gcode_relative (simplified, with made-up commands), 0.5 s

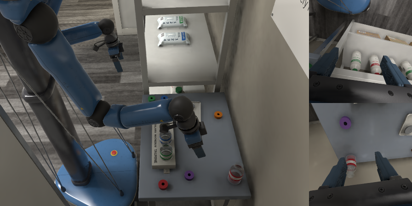R 540 -357 157, 32 2 -95, -4 100 0, 63. L 222 229 93, 15 0 -99, 0 100 0, 94. Base. Camera 389 -888 962, 0 68 -73, 100 -5 -4

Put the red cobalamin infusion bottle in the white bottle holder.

T1 G91 G1 X99.0 Y-40.8 Z-11.4 A-0.3 B0.2 C-2.1 S70.4
